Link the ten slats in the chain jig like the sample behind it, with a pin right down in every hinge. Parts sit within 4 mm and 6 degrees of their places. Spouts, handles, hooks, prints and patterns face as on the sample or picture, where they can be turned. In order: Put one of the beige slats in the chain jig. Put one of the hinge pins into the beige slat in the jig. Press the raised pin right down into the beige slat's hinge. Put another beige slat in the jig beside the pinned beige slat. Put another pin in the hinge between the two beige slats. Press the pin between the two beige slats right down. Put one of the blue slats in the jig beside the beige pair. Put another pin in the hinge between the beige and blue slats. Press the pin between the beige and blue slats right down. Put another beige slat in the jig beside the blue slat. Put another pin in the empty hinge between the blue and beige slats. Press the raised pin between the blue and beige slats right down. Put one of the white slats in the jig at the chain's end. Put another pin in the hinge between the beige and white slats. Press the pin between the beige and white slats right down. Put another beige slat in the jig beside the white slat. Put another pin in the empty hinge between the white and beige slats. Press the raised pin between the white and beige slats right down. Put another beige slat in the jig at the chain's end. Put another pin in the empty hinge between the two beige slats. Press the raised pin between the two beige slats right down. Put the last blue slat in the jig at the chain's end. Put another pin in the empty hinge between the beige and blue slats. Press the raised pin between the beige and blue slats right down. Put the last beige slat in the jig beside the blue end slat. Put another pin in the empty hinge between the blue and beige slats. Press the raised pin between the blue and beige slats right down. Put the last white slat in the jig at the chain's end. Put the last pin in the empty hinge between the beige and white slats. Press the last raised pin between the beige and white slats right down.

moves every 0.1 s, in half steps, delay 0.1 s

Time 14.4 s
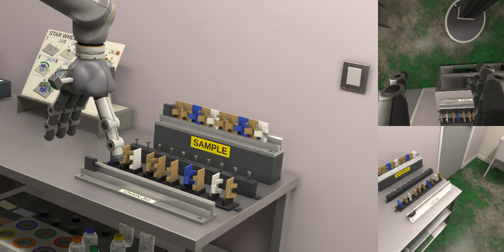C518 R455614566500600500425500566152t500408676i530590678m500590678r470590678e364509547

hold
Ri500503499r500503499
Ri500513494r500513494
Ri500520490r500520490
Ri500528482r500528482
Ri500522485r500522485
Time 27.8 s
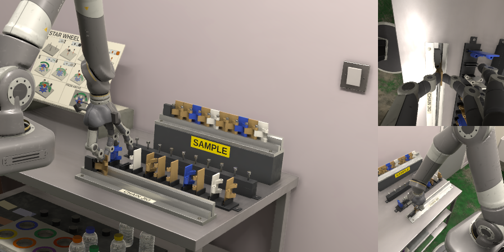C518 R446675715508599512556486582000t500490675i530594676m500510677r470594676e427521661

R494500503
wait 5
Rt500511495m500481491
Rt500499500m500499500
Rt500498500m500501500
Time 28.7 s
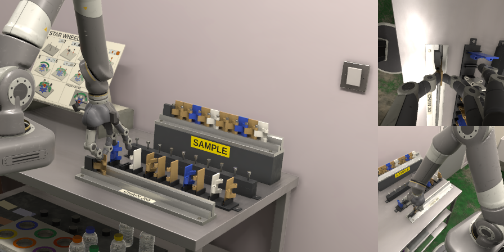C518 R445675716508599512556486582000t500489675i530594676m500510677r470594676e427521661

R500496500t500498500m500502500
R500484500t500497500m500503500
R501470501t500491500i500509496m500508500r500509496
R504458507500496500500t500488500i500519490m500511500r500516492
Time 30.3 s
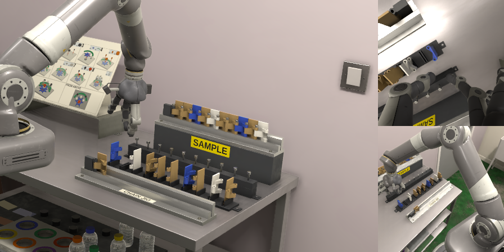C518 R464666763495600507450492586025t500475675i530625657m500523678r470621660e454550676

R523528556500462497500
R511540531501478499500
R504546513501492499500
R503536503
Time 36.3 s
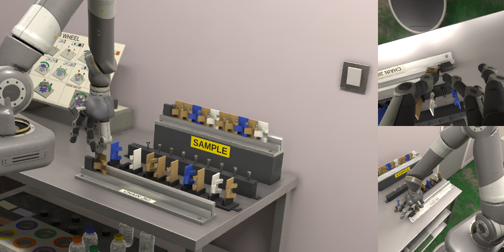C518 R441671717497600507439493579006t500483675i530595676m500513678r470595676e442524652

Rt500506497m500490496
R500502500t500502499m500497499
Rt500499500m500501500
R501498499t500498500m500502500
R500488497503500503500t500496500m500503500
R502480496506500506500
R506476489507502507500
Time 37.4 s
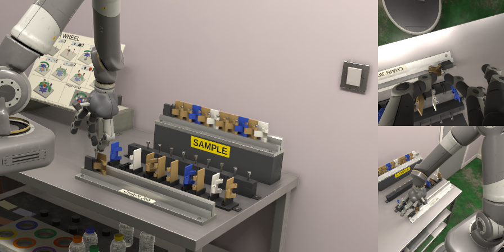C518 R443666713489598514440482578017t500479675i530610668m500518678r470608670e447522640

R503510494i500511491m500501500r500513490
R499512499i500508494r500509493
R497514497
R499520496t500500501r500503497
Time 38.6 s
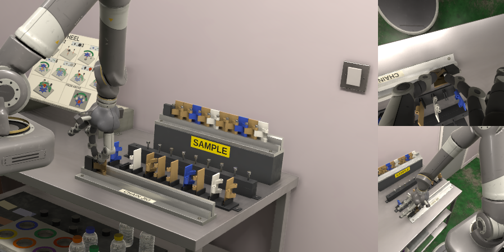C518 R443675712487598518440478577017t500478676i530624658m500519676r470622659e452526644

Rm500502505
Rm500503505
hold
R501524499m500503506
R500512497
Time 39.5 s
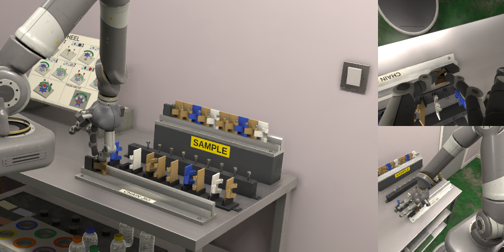C518 R444670713487598517440479577021t500478676i530624658m500523682r470622659e449524640

R560476522499486499500m500497497
R586492534497482500500i500501499m500498497e554538498
R602498540496478498500m500499498e559548507
R605500540497478497500e555552514
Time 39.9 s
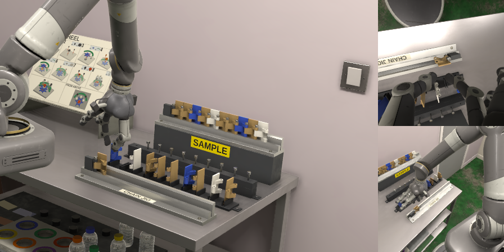C518 R459665718487598513431481570018t500478676i530625657m500520679r470622659e458530639

R601502539499478496500
R588510534499480496500
R570522527497486497500
R541536516499492496500
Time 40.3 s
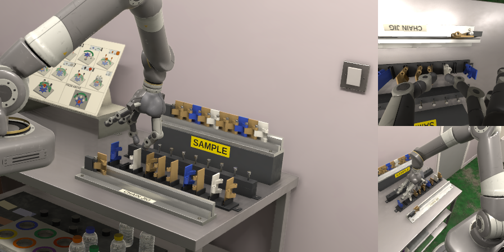C518 R479667726486599509420483558017t500478676i530625657m500519678r470622659e468541643

R517544506500496497500
R503534500
R500520500
R499508501
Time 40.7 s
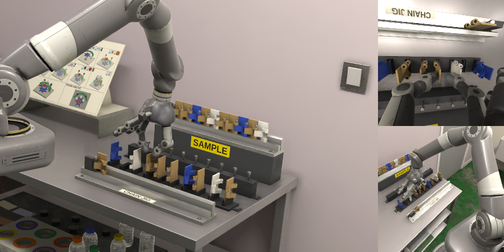C518 R483674727487599508419485556017t500478676i530625657m500519678r470622659e471546646

hold
R500500500
hold
hold
hold
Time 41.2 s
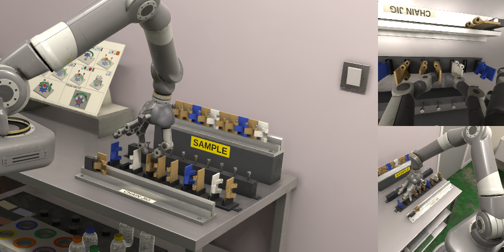C518 R483675728487599509419485556017t500478676i530625657m500519678r470622659e471546646

Rt500506500m500495500r500503497
R499502499
R499504499t500506500m500495500
Rt500506500m500495500r500503497
R500502500t500506500m500495500
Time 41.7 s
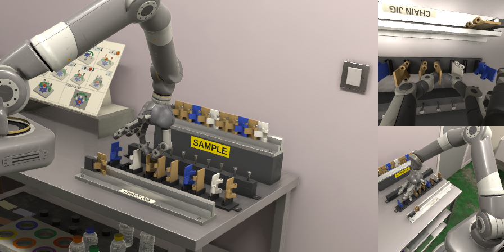C518 R483676727487599509419485556006t500485676i530625657m500514678r470621660e471546646

R500502500t500506500m500495500
R500504500t500501500m500498500
R500502500t500508496i500497503m500486494r500502498
R500496500t500517491i500493506m500473485r500499501
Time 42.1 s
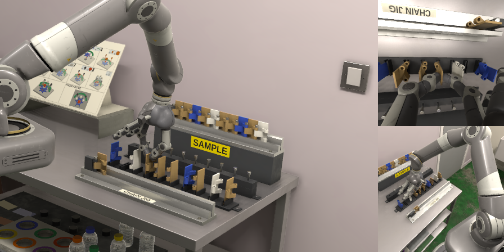C518 R483676727487599509419485556000t500488676i530625657m500511679r470621661e471547647

R500484500t500524487i500493506m500464478r500495504
R499462499i500492506r500493506
R499446496501502501500i500492506m500465479r500492506
R492448489500516500500i500492506r500493505
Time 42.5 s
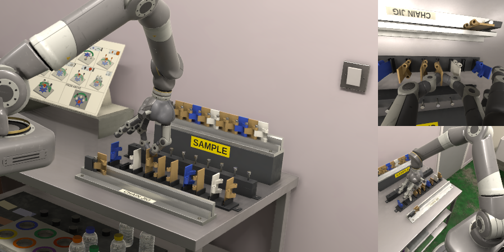C518 R483669727487599509419484556000t500490675i530615665m500510678r470614666e469543644

R486460477500532500500i500492505r500495503
R477476467500550500500i500492505
R468488456500566500500i500492505r500501499
R461494451499574501500i500492505
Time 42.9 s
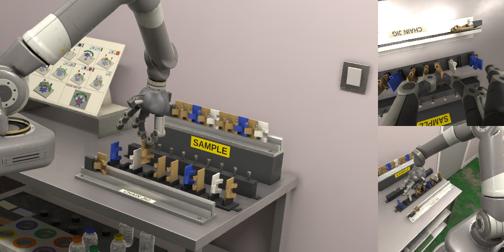C518 R478663720492599513445485582000t500490675i530606671m500510678r470603673e459531639

R457496455499578501500
R453500465499580501500
R448502475499580501500
R447504479499580501500
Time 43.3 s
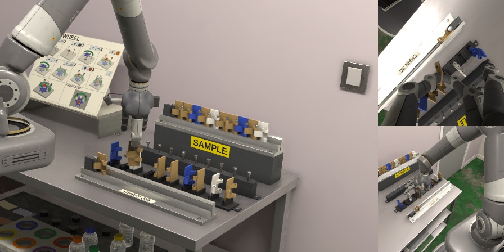C518 R468663712500599515502485599000t500490675i530600675m500510678r470603673e444521641

R448504481500578500500
R455502482500566500500
R466500485499550501500
R480500491499532501500
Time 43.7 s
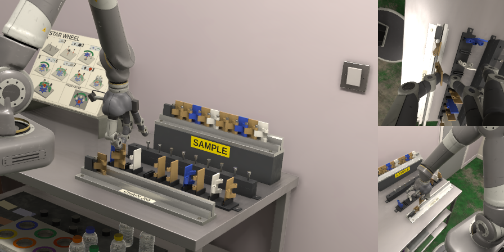C518 R458663708507599513549485586000t500490675i530600675m500510678r470603673e430515645

R490502496499518499500
R496502498
R497500500
hold
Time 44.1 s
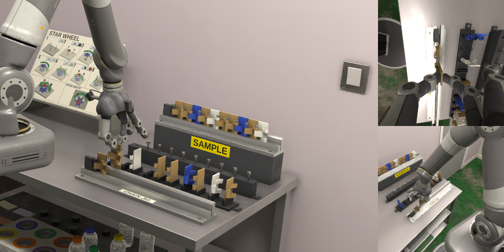C518 R457664708509599512556485582000t500490675i530600675m500510678r470603673e428515646

hold
hold
R500504500
R500510500500502503500
R500516500
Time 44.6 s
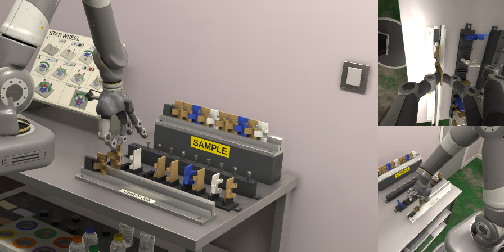C518 R457664708508599512556485582000t500490675i530600675m500510678r470603673e429515647

R501520499500500500500
R500522500
R500522500
R500522500
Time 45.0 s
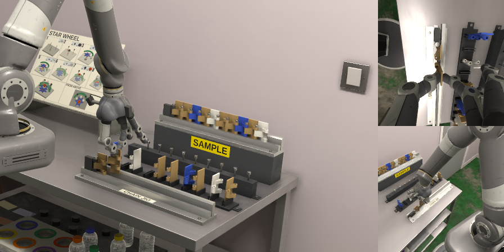C518 R457669708508599512556486581000t500490675i530600675m500510678r470603673e431517650

R500522500
R499520499
R500518500
R500514500
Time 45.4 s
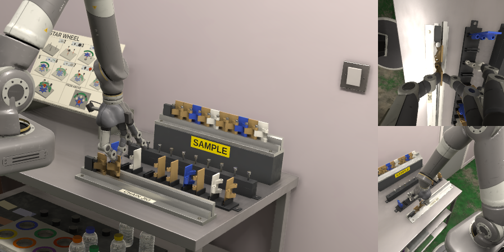C518 R457673708508599512556486581000t500490675i530600675m500510678r470603673e433520654

R499510501
R494504503
R493502504
R491500505
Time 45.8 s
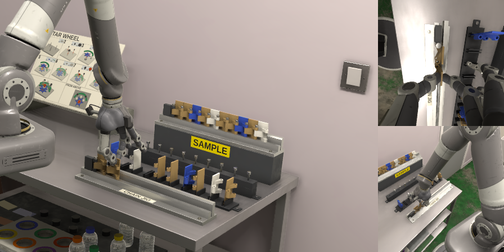C518 R456675708508599512556486581000t500490675i530600675m500510678r470603673e433520656

R490500507
R490500507
R490498507
R493498504
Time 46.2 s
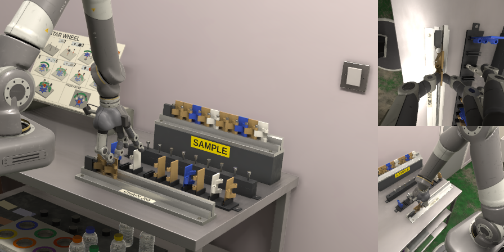C518 R454676710508599512556486581000t500490675i530600675m500510678r470603673e431520657

R496500501
R499500501
hold
hold
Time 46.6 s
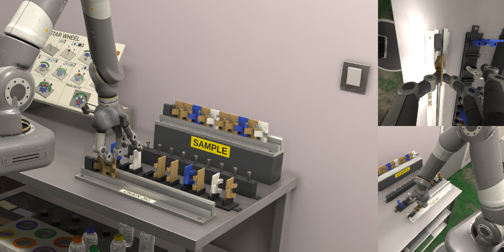C518 R453675710508599512556486581000t500490675i530600675m500510678r470603673e431520657

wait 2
Rt500511495m500481491r500503498
R500502500t500501500m500499500r500501500
R500500500t500498500m500501500
R500496500t500497500m500502500
R499484499t500496499m500503499
R500470500t500491500i500507496m500507500r500506496
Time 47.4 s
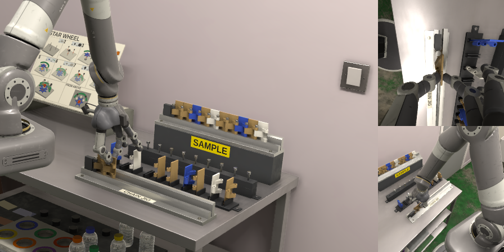C518 R453675710508599512556486581003t500487676i530600675m500513678r470603673e430520656

R504456507500496500500t500488500i500514491m500511500r500513491
R508452517500488500500i500519487m500508500r500516488e504486463
R518468539499472501500t500494500i500517488r500514489
R530488560497458503500i500512491r500510492
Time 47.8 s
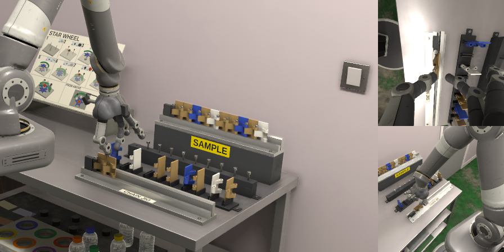C518 R454666713507599513550485585022t500476676i530615665m500522678r470616664e432517650

R539500579496446501500r500506495
R542504590497438500500i500503497r500503497
R542504593497434500500r500501499
R543502591497434500500i500503497r500503498
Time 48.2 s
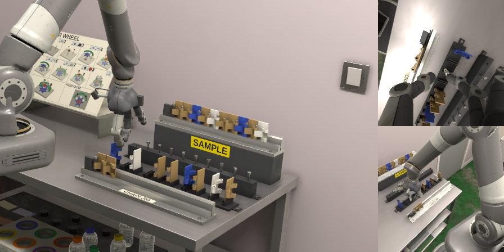C518 R463665731501599511510489599024t500475676i530622660m500523678r470622659e446528657

R545502593499436499500i500505496r500505496
R543502594499436499500r500502498
R542502593499434499500i500503497
R541506589500438497500
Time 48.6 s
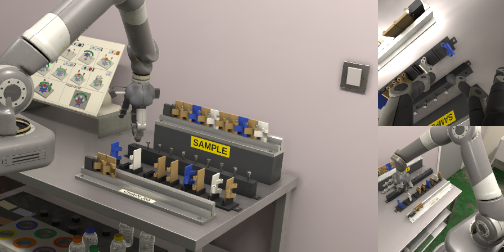C518 R472666751496600508461491592024t500475676i530625657m500523678r470624657e457545667

R534516573500450497500r500502498
R524526554500462497500
R515540530500478497500
R507548513501490499500
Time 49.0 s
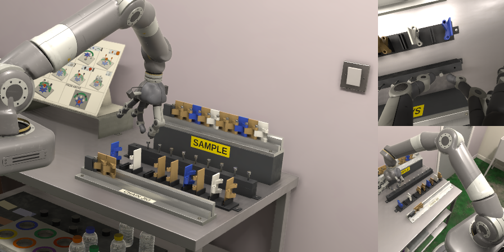C518 R479670766494600505432493573024t500475676i530625657m500523678r470622659e460559677

R503536503
R500520500
hold
hold
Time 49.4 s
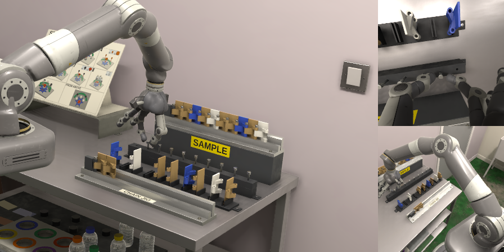C518 R479677766495600505430493571024t500475676i530625657m500523678r470622659e461562678

hold
hold
R500500500
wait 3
Rt500504500m500496500
R500502500
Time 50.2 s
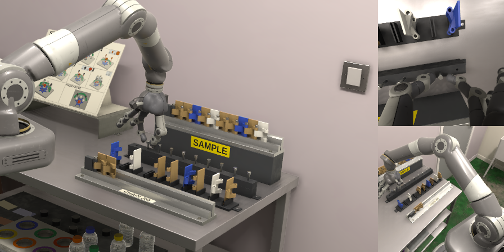C518 R479677766495600505430493571024t500475675i530625657m500522678r470622659e461562678

Rt500504500m500496500
R501504499t500504500m500495500
Rt500504500
R500502500t500504500m500495500
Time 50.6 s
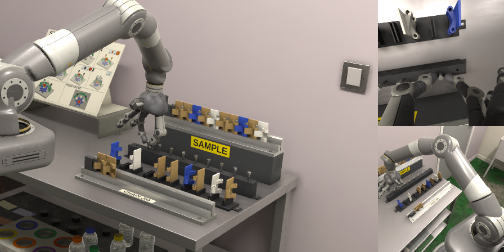C518 R479678766495600505430493571013t500480675i530625657m500517678r470622659e461563678

Rt500504500m500495500
R500498500t500504500m500495500
R500490500t500501500i500499501m500497499r500502498
R500482500t500504498i500495505m500492496r500499500
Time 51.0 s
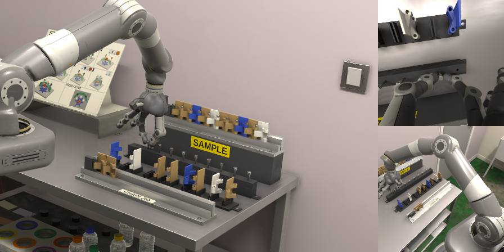C518 R479677766495600505430493571009t500482676i530625657m500515679r470622659e461562678

R499462499t500508496i500493506m500486493r500495504
R499442496500502500500i500493506r500493506
R490430481t500509497i500492506m500487495r500494505
R480430464500502500500t500509497i500492506r500495503
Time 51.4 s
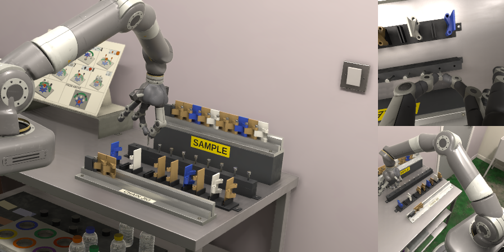C518 R478666765495600506431492572007t500483675i530617663m500513677r470614666e459554675

R466452438500504500500i500492506r500495503e490430443
R455476416500506500500i500492505e489430436
R450492404500506500500i500492505m500486494r500501499e482430435
R447496401499506501500i500493504e476436437
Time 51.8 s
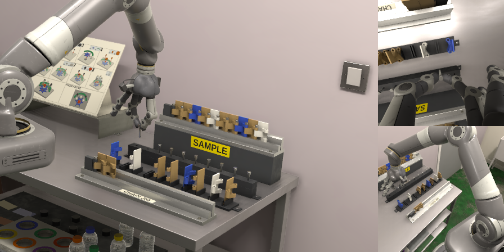C518 R469659748496600507434492574006t500484675i530607670m500513678r470603673e455538661

R444498401499506501500i500492504e473440440
R445498403499506501500
R447498401499506501500i500494503
R448500406499506501500i500494503
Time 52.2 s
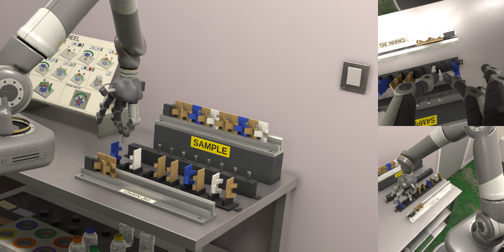C518 R457659726496600507437492577006t500484675i530599674m500513678r470603674e448525648

R455504421
R463508441499502501500
R477510464
R488508481
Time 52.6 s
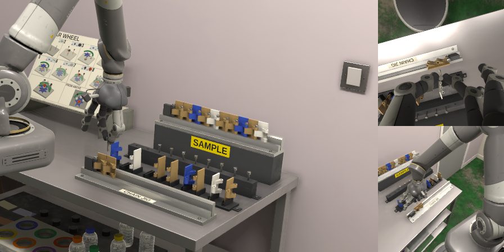C518 R449660713496600507439492579006t500484675i530595676m500513678r470602674e441519641

R496504493
hold
hold
hold
hold
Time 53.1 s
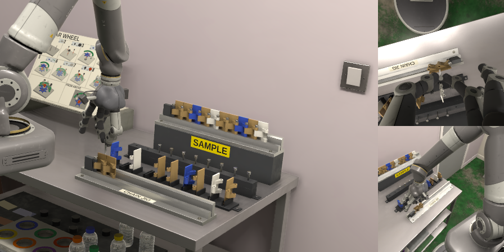C518 R449661712496600507439492579006t500484675i530595676m500513678r470602674e441519641

R499504499
R499512499499502501500
R499518499
R500522500
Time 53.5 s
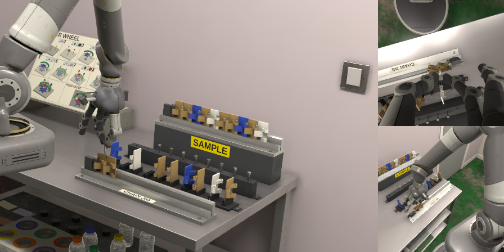C518 R448663711495600506440493579006t500484675i530595676m500513678r470602674e443520642

R500520500
R500516500
R500512500
R500510500
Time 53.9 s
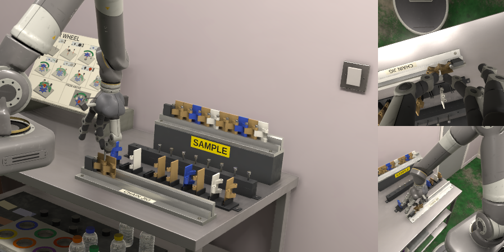C518 R448667711495600506440493579006t500484675i530595676m500513678r470602674e444522645

R500506500
R500504500
hold
hold
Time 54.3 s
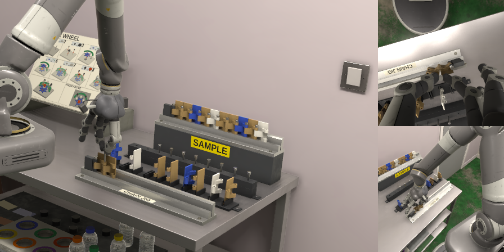C518 R448668712495600506440493579006t500483675i530595676m500513678r470602674e445522645

hold
hold
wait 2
R500502500t500504498m500493497r500503498
Rt500500499m500499500r500501500
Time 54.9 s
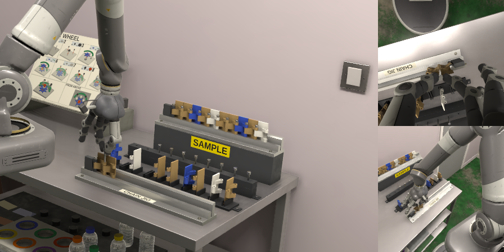C518 R448668712495600506440493579006t500483675i530595676m500513678r470602674e445523645

Rt500498500m500501500
R501496499t500497500m500503500
R501488499503500500500t500497500m500503500
R502480496506500503500i500502499m500503500
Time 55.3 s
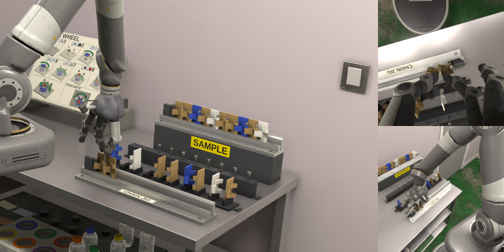C518 R449668711495600506440492579011t500481675i530595676m500516678r470603674e445522644

R506476489507500507500i500513493m500503500r500510494
R510480482508500509500i500517491r500512492
R512490480511500509500i500520488r500511492
R510498482511500509500i500516489m500501500r500510492
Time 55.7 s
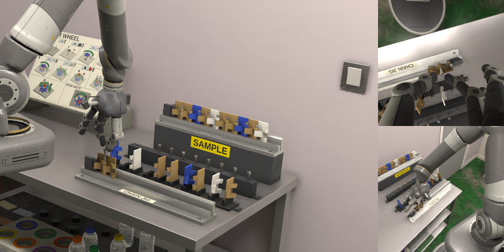C518 R450663709491599512440485579016t500479675i530608670m500519678r470612667e446520635

R506506489t500499500i500511492
R504510496t500499501i500507494r500508494
R500514500i500505496r500506495
R499516499i500505496r500506495
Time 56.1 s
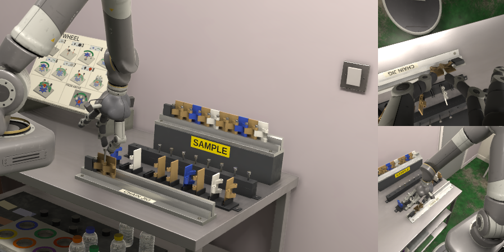C518 R451665707488598516440480578018t500478676i530621661m500519678r470616664e449522633

R499520496i500503497r500505496
R499526496m500501501
R499532499499500501500i500502498r500505496
R499534499m500501502r500505495
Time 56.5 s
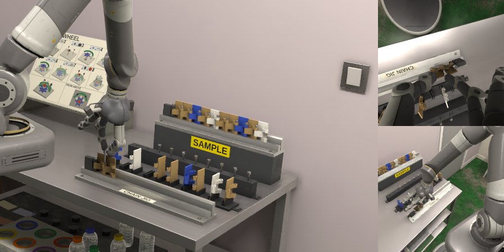C518 R451668707488598517440479578018t500478676i530622660m500519677r470620661e451523635

R500534497
R500534497m500501503
R499534499r500505496
R499534499m500502503
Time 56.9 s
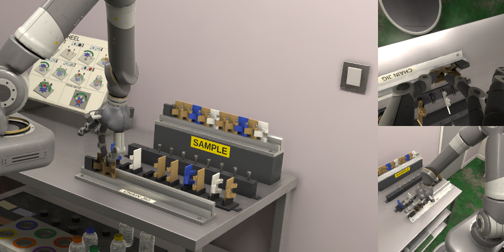C518 R451673707487598517441479578017t500478676i530623659m500519677r470620661e454526637

R499528499
R500526497
R500526497m500504504
Rm500504505r500502498
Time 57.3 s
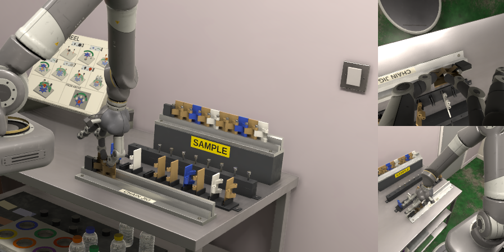C518 R451675707487597518440478577017t500478676i530623659m500518676r470623658e455527638

hold
Rm500504506
R499522499m500505506
R499512499
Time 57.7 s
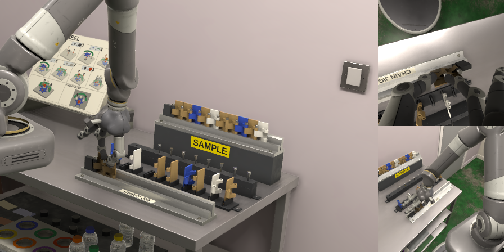C518 R451675707487597518441477577017t500478676i530623659m500518676r470623659e455527637

R499496499m500506506
R498472504
R497448514497496497500
R499452537497492497500m500497498
